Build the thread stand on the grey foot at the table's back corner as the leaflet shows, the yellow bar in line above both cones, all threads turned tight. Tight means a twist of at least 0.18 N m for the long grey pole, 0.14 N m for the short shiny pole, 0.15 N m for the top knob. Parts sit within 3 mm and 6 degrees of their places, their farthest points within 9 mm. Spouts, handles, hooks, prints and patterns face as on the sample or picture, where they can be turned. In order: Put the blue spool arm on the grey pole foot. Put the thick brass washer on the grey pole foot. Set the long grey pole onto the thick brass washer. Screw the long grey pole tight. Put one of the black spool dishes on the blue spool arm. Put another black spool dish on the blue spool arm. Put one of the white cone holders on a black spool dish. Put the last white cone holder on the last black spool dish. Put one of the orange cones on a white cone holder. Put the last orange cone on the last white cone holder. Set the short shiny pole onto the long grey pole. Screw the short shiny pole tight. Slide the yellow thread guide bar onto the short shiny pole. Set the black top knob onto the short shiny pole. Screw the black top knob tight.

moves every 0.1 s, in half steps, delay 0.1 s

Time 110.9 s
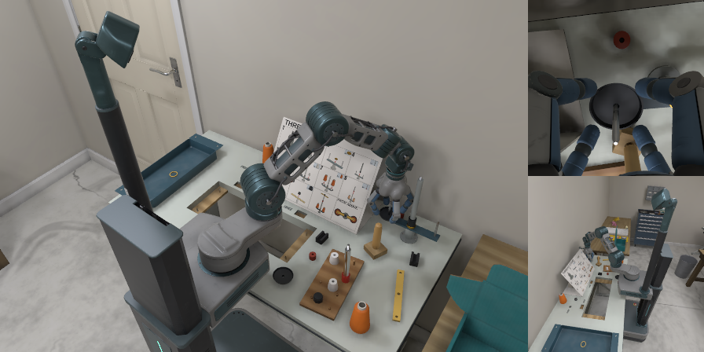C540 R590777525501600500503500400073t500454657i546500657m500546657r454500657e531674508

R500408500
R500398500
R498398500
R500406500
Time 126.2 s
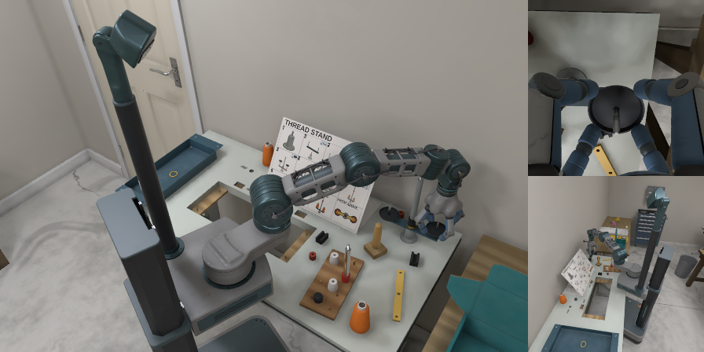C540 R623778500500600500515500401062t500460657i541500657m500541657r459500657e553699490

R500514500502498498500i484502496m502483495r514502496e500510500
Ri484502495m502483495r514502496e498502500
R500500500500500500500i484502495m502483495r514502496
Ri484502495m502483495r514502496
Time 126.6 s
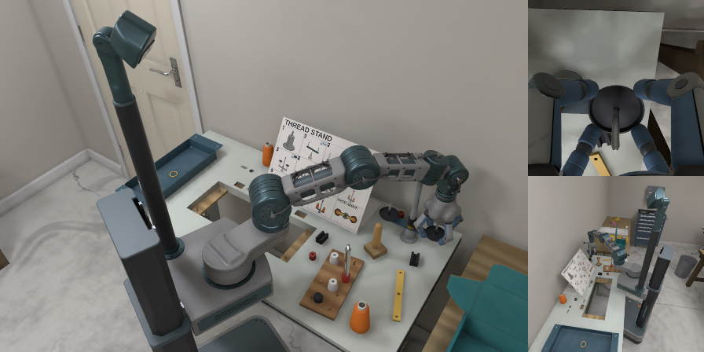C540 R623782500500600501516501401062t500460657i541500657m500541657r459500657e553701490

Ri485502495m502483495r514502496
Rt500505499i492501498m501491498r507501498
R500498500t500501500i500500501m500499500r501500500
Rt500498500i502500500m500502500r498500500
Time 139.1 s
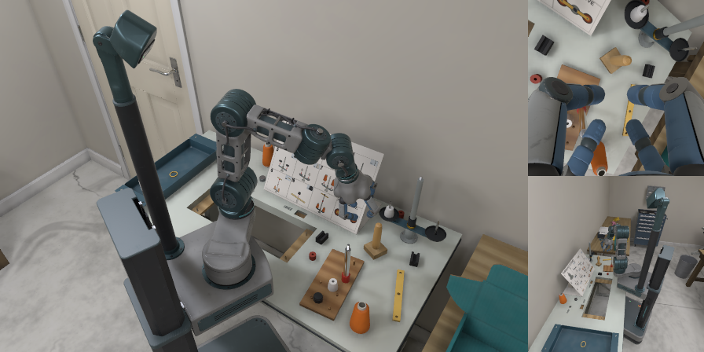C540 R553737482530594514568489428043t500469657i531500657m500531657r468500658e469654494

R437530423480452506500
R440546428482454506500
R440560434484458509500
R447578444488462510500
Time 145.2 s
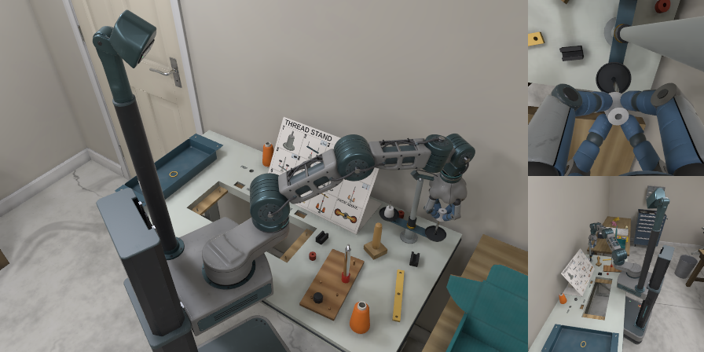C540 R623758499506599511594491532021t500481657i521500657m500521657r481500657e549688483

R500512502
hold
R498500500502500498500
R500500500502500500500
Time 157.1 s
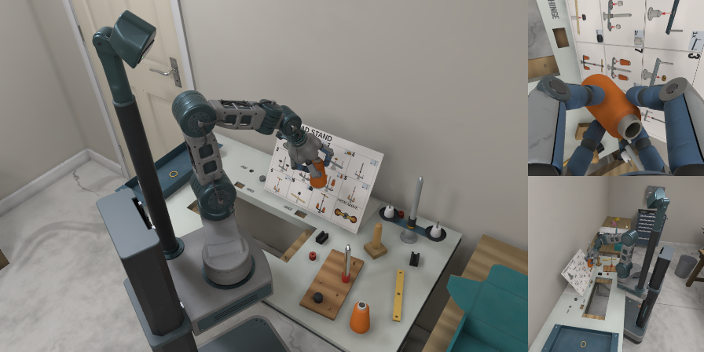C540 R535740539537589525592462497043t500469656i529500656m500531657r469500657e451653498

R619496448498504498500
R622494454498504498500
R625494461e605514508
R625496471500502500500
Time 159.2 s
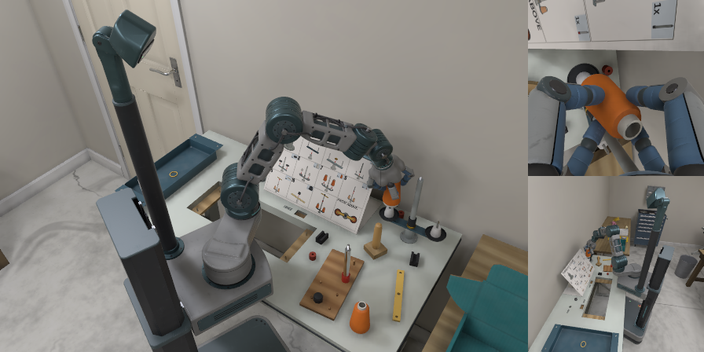C540 R590752525535588533593465493043t500469656i529500656m500531657r469500656e503663496

R500554498
R500552500
R500544500
R500530500
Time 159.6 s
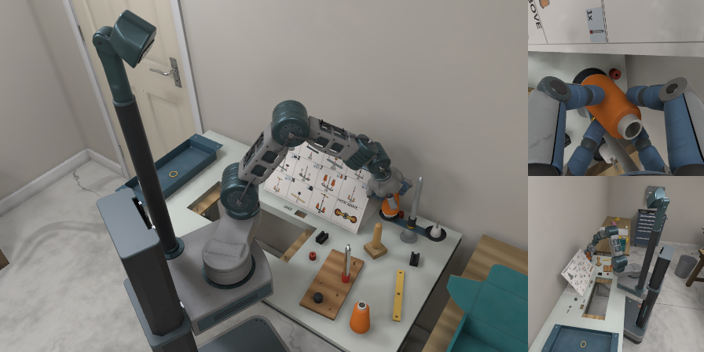C540 R590763525535588533593465493043t500469656i529500657m500531657r469500656e508666497

R500512500
R498502500
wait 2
Rt500506498i491500497m500489496r510500496
R500500500t500499500i501500500m500499500r499500500
R498498500t500498500i502500500m500502500r498500500
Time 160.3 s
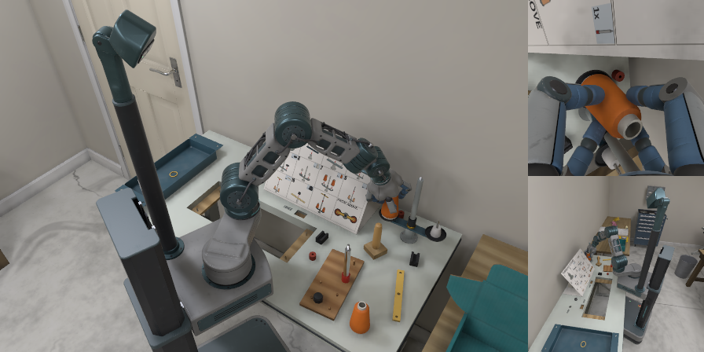C540 R590765525535588533593465493044t500468657i530500657m500532657r469500657e508667497

R497494497t500496500i504500500m500504500r496500500
R491480492t500490500i512500500m500511500r490500500
R484462486t500489500i513500500m500512500r489500500
R476442479i509500500m500508500
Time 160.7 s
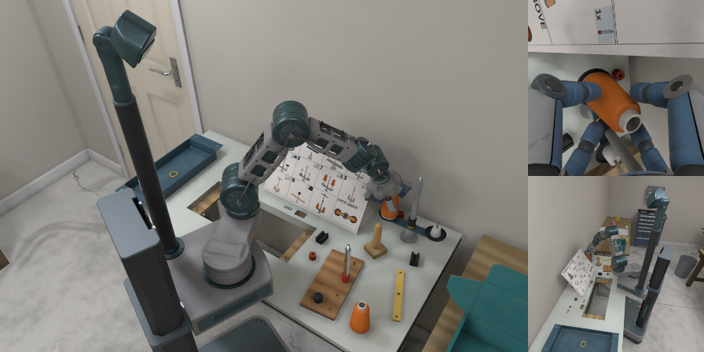C540 R588761523535588533593465493063t500459657i540500657m500541657r460500657e505665496

R473430472500502500500t500497501r496500501
R474436466502506502500
R479450457505512503500
R483470435512520502500
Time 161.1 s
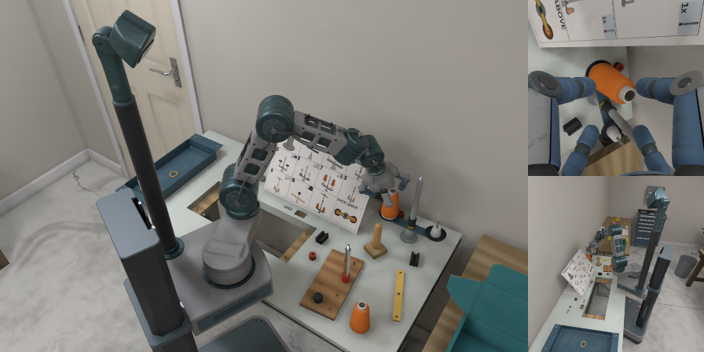C540 R582748516536587533593466488069t500456658i544500657m500544657r456500658e495659494

R486486411514526501500
R489502397518530500500
R487512395520532500500
R485518397520536500500e500506461
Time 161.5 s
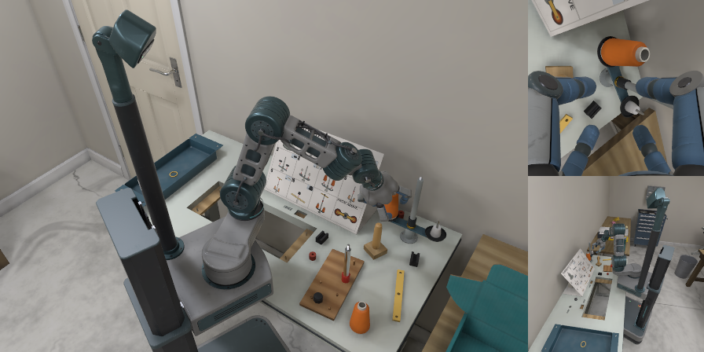C540 R580747499543584535589468468069t500456658i544500657m500544657r456500658e493657489

R485522399522540501500
R480526404524544503500
R479528408523546505500
R475528413523548507500
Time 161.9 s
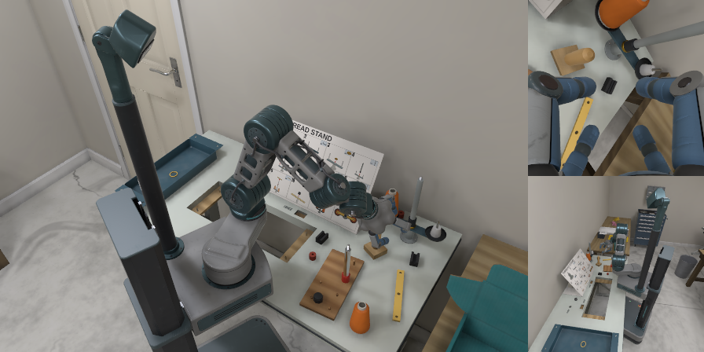C540 R576751478552578534575477438069t500456658i544500657m500544657r456500658e493658480

R470526418525550509500
R466526419526554512500
R463524425526556512500
R460520430526556514500
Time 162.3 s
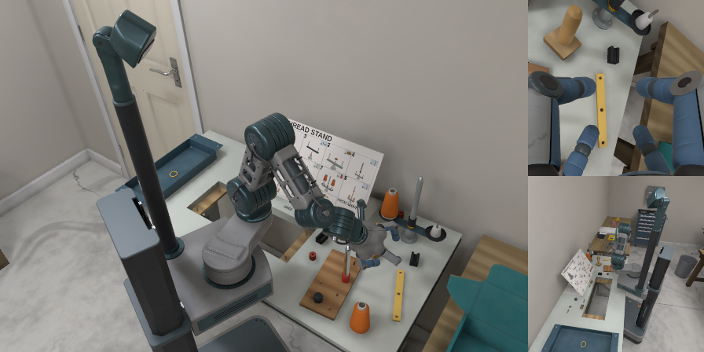C540 R570757460559576527547496412069t500456658i544500657m500544657r456500658e493659473

R456520436526556514500
R452518437525556516500
R447514440525556516500
R443510443523556515500
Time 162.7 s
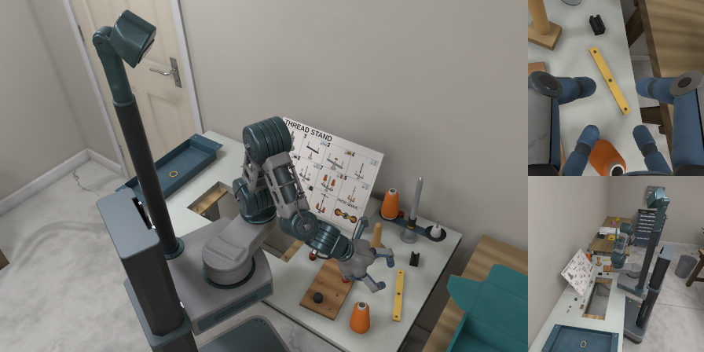C540 R559761444560578516501519402069t500456658i544500657m500544657r456500658e491658469

R440508446521554517500
R435504447521552519500
R433500449521550519500
R440496457517544516500
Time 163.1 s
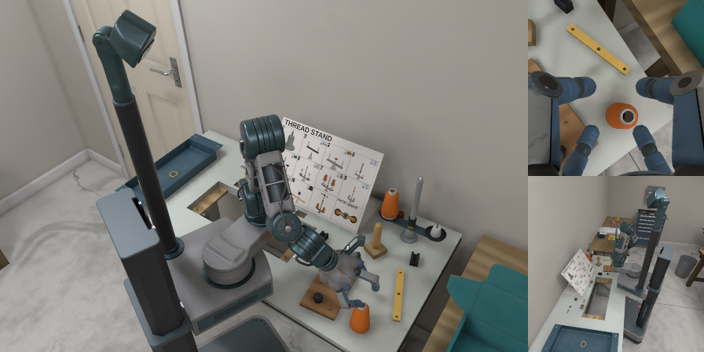C540 R545762433554584506461532413069t500456658i544500657m500544657r456500658e489656470

R452496465516536514500
R476504481510524508500
R496510491505514503500
R502510498
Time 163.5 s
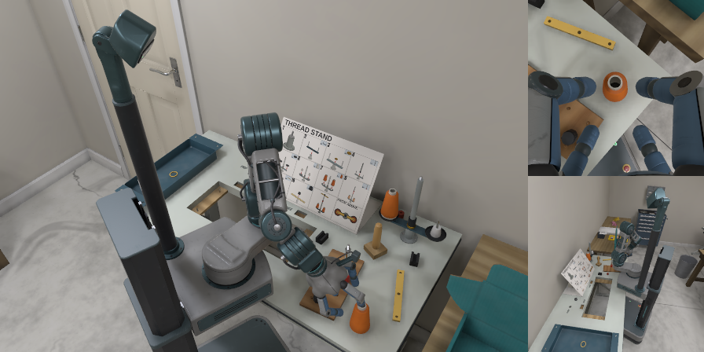C540 R539762428550587503443535426069t500456658i544500657m500544657r456500658e489655470

hold
hold
hold
R510514502e498508491
R520530504
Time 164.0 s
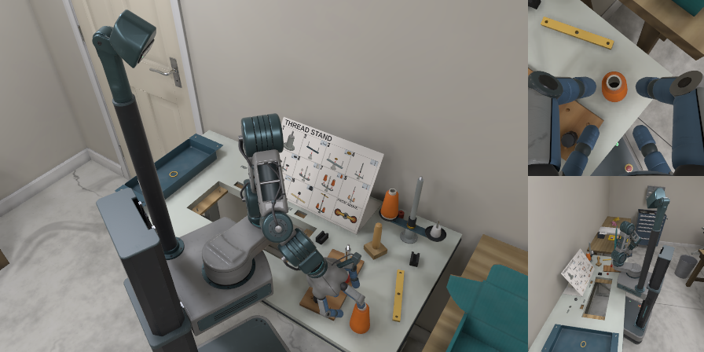C540 R539763428550587503443535426069t500456658i544500657m500544657r456500658e489655470

R528546504
R532554503
R532554503
R528548504
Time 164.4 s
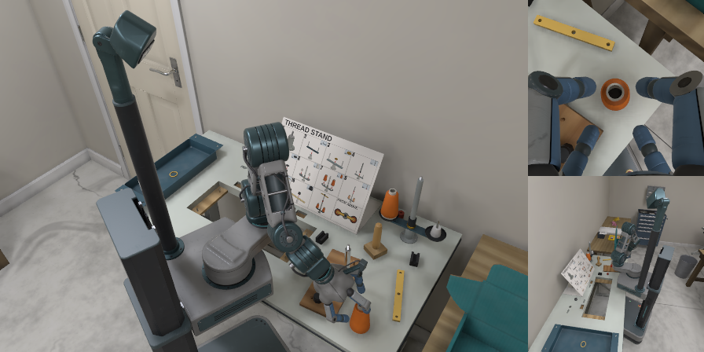C540 R545773429550587503443535426069t500456658i544500657m500544657r456500658e493660460

R522540503
R516530501
R508516500
hold
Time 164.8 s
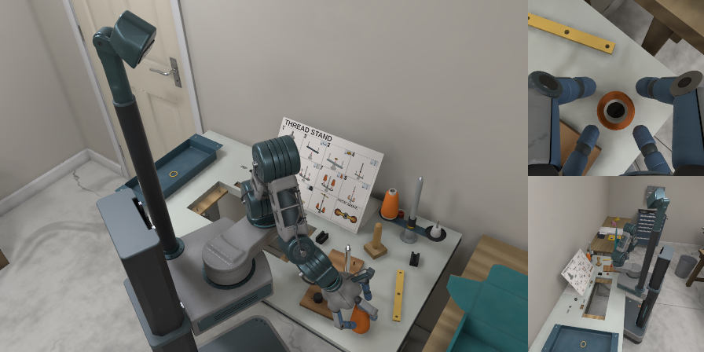C540 R549781429550587503443535426069t500456658i544500657m500544657r456500658e497663455

hold
hold
Rt500512500i489500500m500488500r513500500
hold
Rt500513500i489500501m500488500r513500500
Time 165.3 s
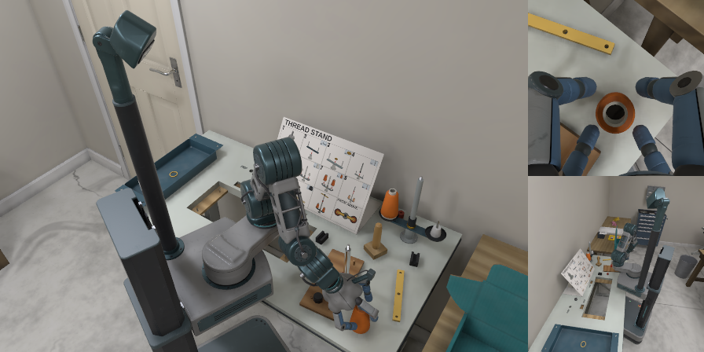C540 R549781429550587503443535426058t500462658i539500657m500539658r462500658e497663455

Rt500506500i489500500m500489500r504500500
Rt500501500i497500500m500499500r502500499
Rt500506497i492500496m500492496r511500496
Rt500512494i484500492m500483492r520500492
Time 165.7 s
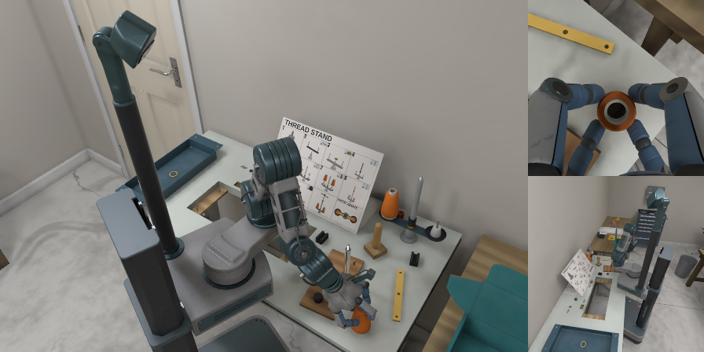C540 R549781429550587503443535426046t500468658i533500658m500533658r467500658e497663455

Rt500516493i477500489m500477489r525500489
Ri478500491
Ri479500491
R502492500r523500490
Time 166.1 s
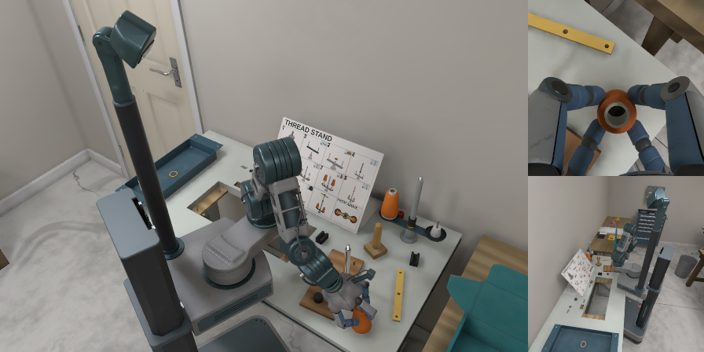C540 R549781429550587503443535426042t500470657i531500657m500531657r470500657e497663455

R503476503
R514464513500498500500
R530462531502496500500
R551462550502494500500
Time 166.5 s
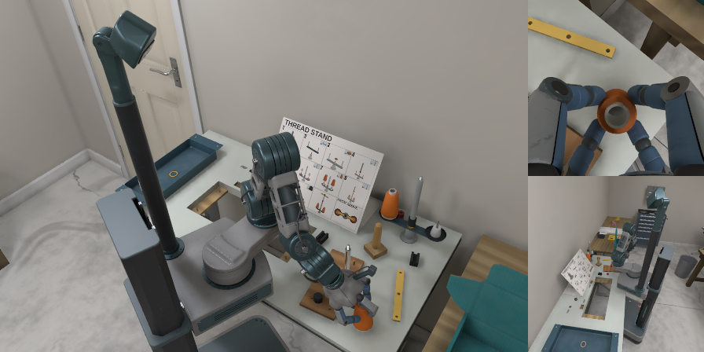C540 R551777430550587503443535426041t500470656i531500657m500531657r470500657e497661459

R568460564502494502500
R579456572502492502500
R582456575503490503500
R583456573504488501500
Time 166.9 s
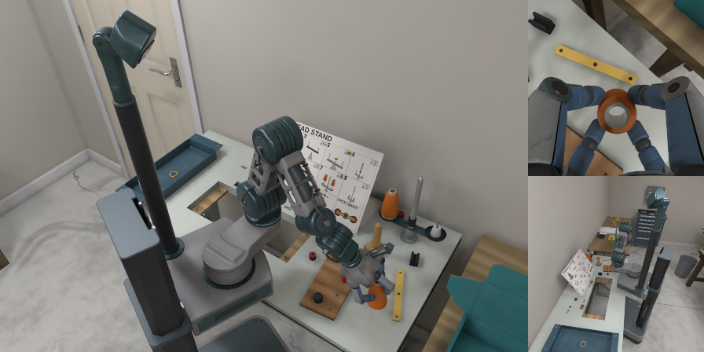C540 R564769442548587506446535424041t500470656i531500657m500531657r470500657e498658469

R583456571504488501500
R583454571504486501500
R584454569502486500500
R584454569500486500500
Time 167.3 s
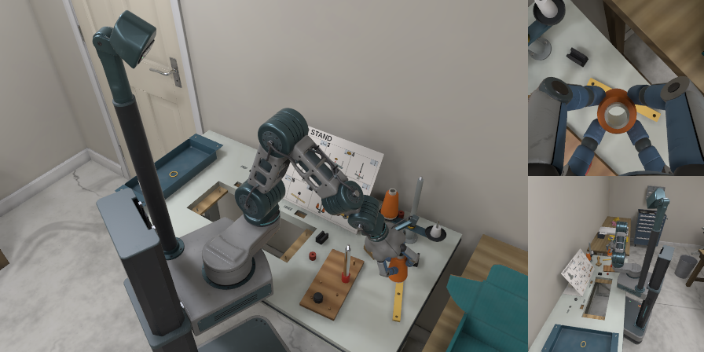C540 R584758460545588514453536419041t500470656i531500656m500531657r470500657e504658476

R583454571500484500500
R582456575500484498500
R580460576498486498500
R579466582497488497500
